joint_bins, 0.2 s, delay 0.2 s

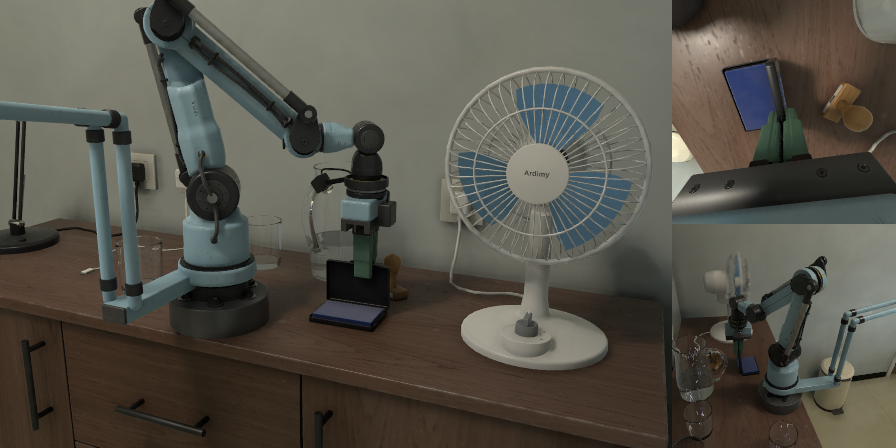R joints -31 -12 131 1 90 29, 200 126 76, -1 2 -100, -3 100 2, 8. Camera 586 -836 422, -40 88 -25, 91 42 0

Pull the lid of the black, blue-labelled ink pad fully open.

115 146 137 111 144 139 20
